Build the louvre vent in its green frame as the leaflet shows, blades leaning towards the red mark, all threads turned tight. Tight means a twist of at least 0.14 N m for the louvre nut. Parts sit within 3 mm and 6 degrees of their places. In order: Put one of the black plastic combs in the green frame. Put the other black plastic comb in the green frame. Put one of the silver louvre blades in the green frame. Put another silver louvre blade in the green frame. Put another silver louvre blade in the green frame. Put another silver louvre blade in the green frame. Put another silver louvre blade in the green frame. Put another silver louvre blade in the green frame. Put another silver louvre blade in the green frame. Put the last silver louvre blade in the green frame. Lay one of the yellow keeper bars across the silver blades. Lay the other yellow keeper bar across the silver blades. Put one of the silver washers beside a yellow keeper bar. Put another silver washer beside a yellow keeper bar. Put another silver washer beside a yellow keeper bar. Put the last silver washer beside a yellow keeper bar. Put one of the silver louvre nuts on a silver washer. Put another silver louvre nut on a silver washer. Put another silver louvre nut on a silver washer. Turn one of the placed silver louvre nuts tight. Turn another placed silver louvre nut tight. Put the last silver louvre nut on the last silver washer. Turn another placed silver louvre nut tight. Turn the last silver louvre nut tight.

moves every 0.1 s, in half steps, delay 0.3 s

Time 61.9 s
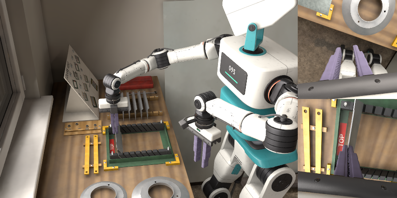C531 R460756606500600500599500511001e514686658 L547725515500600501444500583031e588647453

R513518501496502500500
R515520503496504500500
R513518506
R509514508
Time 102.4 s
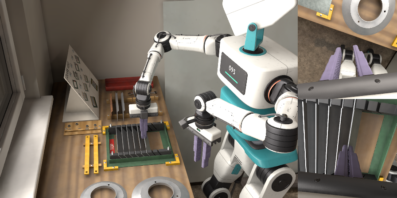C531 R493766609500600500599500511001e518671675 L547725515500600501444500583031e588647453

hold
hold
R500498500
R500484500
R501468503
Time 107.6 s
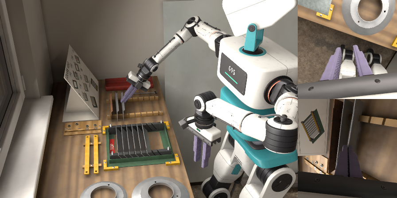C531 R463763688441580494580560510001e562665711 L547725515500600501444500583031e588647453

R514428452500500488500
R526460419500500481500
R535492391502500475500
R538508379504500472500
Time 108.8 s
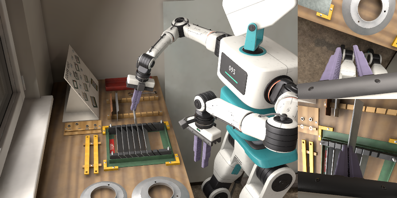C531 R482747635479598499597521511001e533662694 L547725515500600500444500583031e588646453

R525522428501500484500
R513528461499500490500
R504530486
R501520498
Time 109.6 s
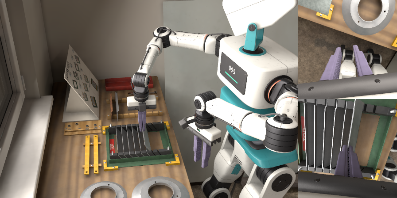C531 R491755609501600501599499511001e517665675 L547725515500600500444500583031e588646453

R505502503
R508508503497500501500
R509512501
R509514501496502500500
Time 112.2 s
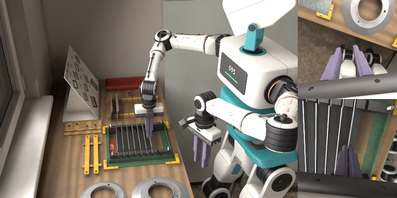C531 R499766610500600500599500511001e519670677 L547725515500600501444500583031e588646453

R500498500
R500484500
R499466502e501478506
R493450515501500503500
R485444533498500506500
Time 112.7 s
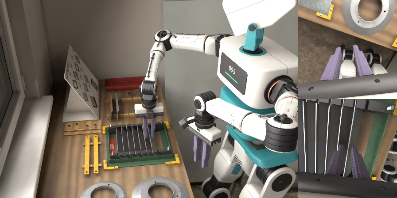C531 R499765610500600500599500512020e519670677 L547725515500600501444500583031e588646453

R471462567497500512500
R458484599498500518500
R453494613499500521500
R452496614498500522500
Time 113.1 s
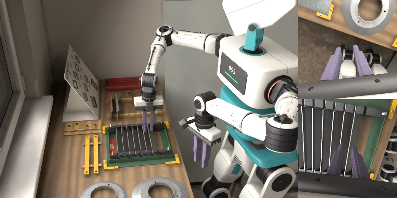C531 R498756613498600500599503512020e522665682 L547725515500600501444500583031e588646453

R451496616499500523500
R449494615499500523500
R449494615498500522500
R451494616498500522500
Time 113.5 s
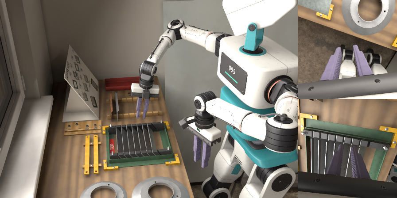C531 R488753636483598497598518511020e538664699 L547725515500600501444500583031e588646453

R451494616499500523500
R449492615499500523500
R451492616498500522500
R452494614498500522500e535502508
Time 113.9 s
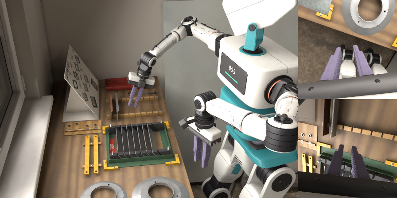C531 R475752665464593495593536511020e558664710 L547725515500600501444500583031e588646453

R455500607498500522500e520504506
R462510592500500519500e504502500
R476522559501500513500e492500497
R489530524e486502496
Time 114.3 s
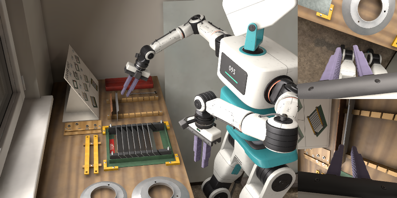C531 R464751690450586493585551510020e565664712 L547725515500600501444500583031e588647453

R497520505e491502496
Re497500498
hold
hold
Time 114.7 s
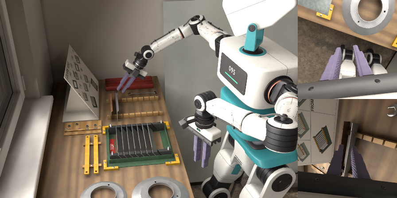C531 R459755701443582492581557510020e563664712 L547725515500600501444500583031e588647453

R500502500
hold
R498504492499500502500
R496510476
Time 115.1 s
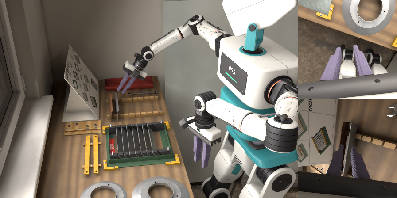C531 R459756701443582493581557510020e563664712 L547725515500600501444500583031e588647453

R493518462501502503500
R491524451500502504500
R490526453500500504500
R490526465501500503500
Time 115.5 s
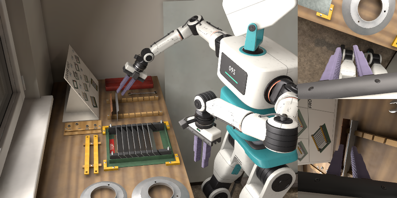C531 R459757697442581493581558510020e562664711 L547725515500600501444500583031e588647453

R487522475
R486518484
R492514490
R498506496
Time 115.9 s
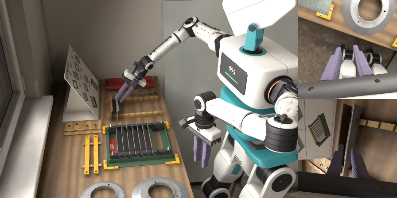C531 R456763688440580493579560509020e556666709 L547725515500600500444500583031e588647453

hold
hold
hold
hold
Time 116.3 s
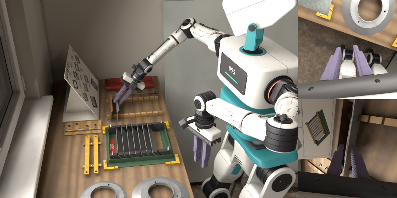C531 R455765686440580493579560509020e553666708 L547725515500600501444500583031e588647453

R498498503
hold
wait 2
R500500500500500500480
hold
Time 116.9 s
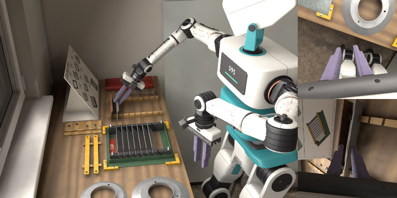C531 R455765687440580493579560509020e554666708 L547725515500600501444500583031e588647453

hold
hold
hold
hold
R500494500
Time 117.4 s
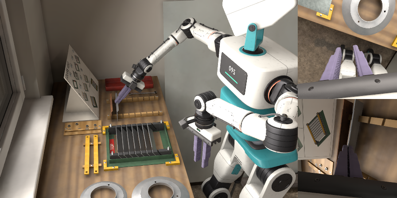C531 R455765687440580493579560509001e554666708 L547725515500600501444500583031e588647453

R500480500
R500460500
R501444498
R504432493
R509422482499500497500
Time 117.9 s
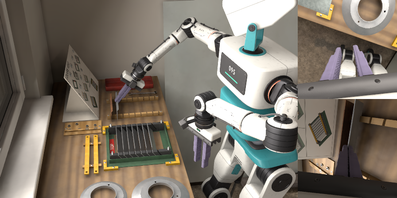C531 R455760687440580493579560509001e556665709 L547725515500600501444500583031e588647453

R523436458499500490500
R540470423500500481500
R550496401504500476500
R554506394503500473500
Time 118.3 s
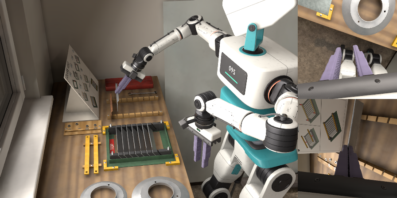C531 R458745682443582493581558509001e562663711 L547725515500600500444500583031e588647453

R557508394502500475500
R557508394502500475500
R557508394503500473500e431502467
R557508394503500473500e425500458
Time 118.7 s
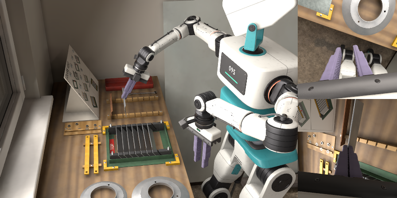C531 R470745660459591495590542510001e554664709 L547725515500600500444500583031e588647453

R556506396502500475500e424498451
R557506394500500474500e424500444
R556504396502500475500e426502438
R555504397502500475500e429506430
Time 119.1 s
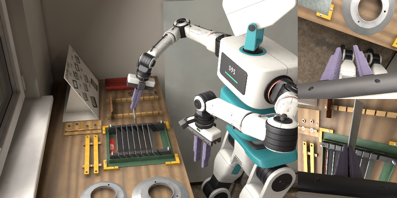C531 R482747637477597498597523511001e539664700 L547725515500600500444500583031e588646453

R549508410501500477500e439504432
R537518431502498482500
R523526458499498490500
R509530482498500496500
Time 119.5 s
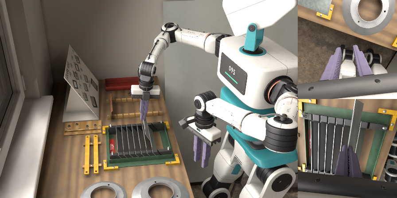C531 R495748616495600500599505511001e524665685 L547725515500600500444500583031e588647453

R502524497
R500512500500500500500
hold
hold
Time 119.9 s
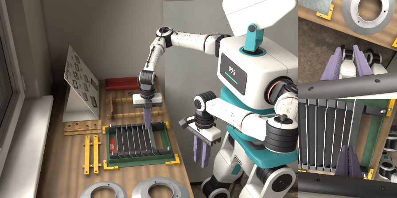C531 R498754610500600500599500511001e520668679 L547725515500600500444500583031e588647453

hold
R504502500
R509506501498500499500
R509508501
R509510501498502499500
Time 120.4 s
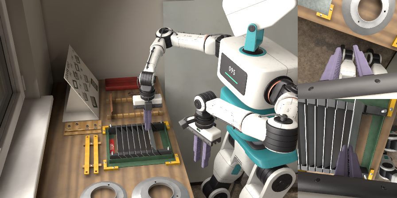C531 R498755610500600500599500511001e520668679 L547725515500600501444500583031e588647453

R511514502496504500500
R512516500496504500500
R513520501496502500500
R514522504496502500500
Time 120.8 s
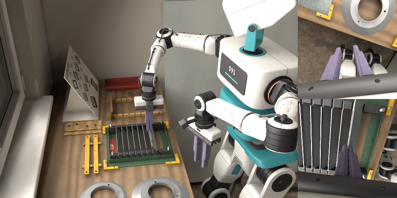C531 R500757611501600498600500510001e521669681 L547725515500600501444500583031e588647453

R513518506
R510512507
R509510504
R509512501503498499500
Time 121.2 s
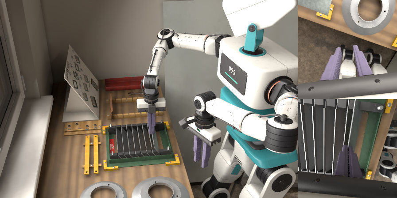C531 R503761611501600495600500508001e523671683 L547725515500600501444500583031e588647453

R508512498504496500500
R508512498506496502500
R507510497504496500500
R505506496503496499500
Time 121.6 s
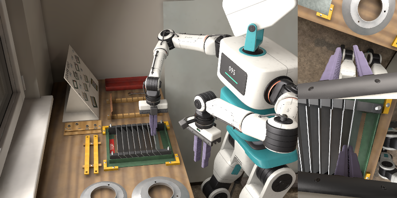C531 R505764612501600497600500509001e523672683 L547725515500600501444500583031e588647453

R503504499503498499500
hold
hold
hold
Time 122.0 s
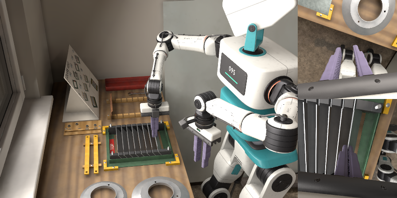C531 R506766611500600500599500512001e521673680 L547725515500600501444500583031e588647453

hold
hold
R501500498
hold
hold
hold
R500500500500500500519
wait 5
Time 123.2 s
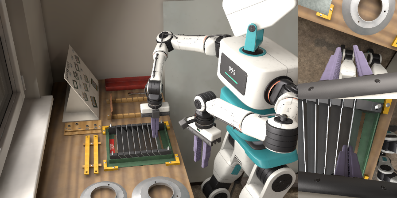C531 R506766611500600500599500512001e521673680 L547725515500600501444500583031e588647453

R500492500
R500478500
R500458500
R500440500
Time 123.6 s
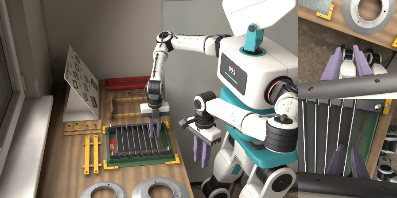C531 R506765611500600500599500512020e521673680 L547725515500600501444500583031e588647453

R500422500e503464509
R500410500e503456509
R498404499
R500402500
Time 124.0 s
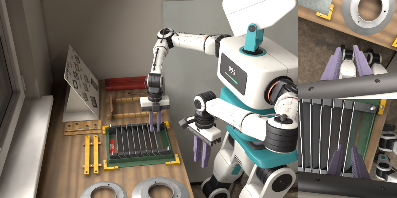C531 R506752611500600500599500512020e522667682 L547725515500600501444500583031e588647453

R500418500
R500444500
R500470500
R500488500
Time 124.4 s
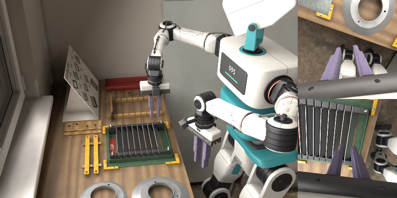C531 R506732611500600500599500512020e523660684 L547725515500600501444500583031e588646453

hold
hold
hold
B500500498
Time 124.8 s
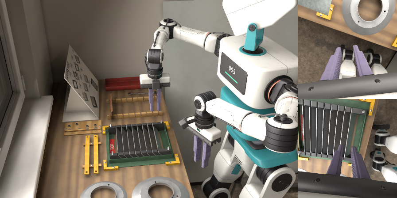C531 R506728611500600500599500512020e523658684 L547725515500600501444500583031e588646453

B500500493
B500500485
B500500477
L499500502 B500500469
R501500503 B500500462
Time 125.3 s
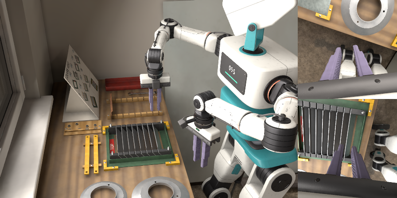C531 R506728613500600500599500510020e524658685 L546725516500600501445500583031e587646454

B500500456
B500500449
R500500500500502500500 B500500443
B500500437
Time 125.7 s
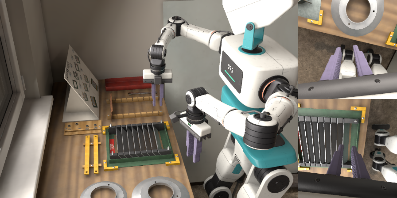C531 R511728626500600500600500498020e538658696 L538725525500600500455500589031e571646458

B500500433
L499500502 B500500429
B500500425
R502500501 B500500422
